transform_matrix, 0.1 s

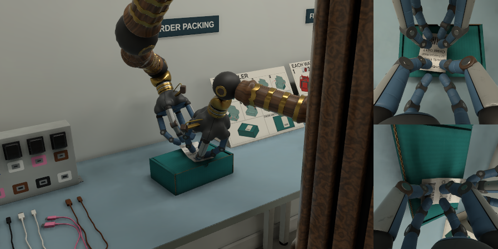R 541 2 98, 47 5 -88, 69 -64 33, 27, tips 0 -23 178, 24 0 179, 0 24 179, -23 0 179. L 631 12 117, -57 -6 -82, -64 65 40, 30, tips 0 24 178, 25 0 179, 0 -25 179, -25 0 179. Base. Camera -406 577 590, 82 -46 -34, -50 -87 -4
right matrix: 0.551 0.687 0.473 0.541 0.763 -0.645 0.047 0.002 0.337 0.335 -0.880 0.098; gripper: 0.027; thumb: 0.000 -0.023 0.178; index: 0.024 0.000 0.179; middle: 0.000 0.024 0.179; ring: -0.023 0.000 0.179
left matrix: -0.513 -0.644 -0.567 0.631 -0.757 0.651 -0.055 0.012 0.405 0.401 -0.822 0.117; gripper: 0.030; thumb: 0.000 0.024 0.178; index: 0.025 0.000 0.179; middle: 0.000 -0.025 0.179; ring: -0.025 0.000 0.179
base: 0.000 0.000 0.000

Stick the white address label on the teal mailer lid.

right matrix: 0.551 0.691 0.469 0.539 0.766 -0.642 0.046 0.002 0.333 0.334 -0.882 0.092; gripper: 0.041; thumb: 0.000 -0.036 0.183; ring: -0.030 0.000 0.181
left matrix: -0.535 -0.667 -0.519 0.647 -0.760 0.648 -0.049 0.016 0.369 0.368 -0.854 0.130; gripper: 0.029; middle: 0.000 -0.025 0.178; ring: -0.024 0.000 0.179
